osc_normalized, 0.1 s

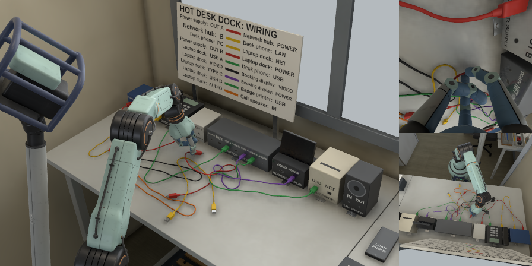R 573 206 29, 17 -18 -97, 65 -72 25, 14, tips 0 28 102, 8 3 146, -8 3 146. Base. Camera -497 -860 1179, 59 56 -58, 65 -76 -7

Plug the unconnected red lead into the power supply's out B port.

[-0.009, 0.010, 0.004, 0.000, 0.000, 0.043, 0.84, 0.000, 0.000, 0.000, 0.000, 0.000, 0.000, 0.000, 0.000, 0.000, 0.000, 0.000, 0.000]
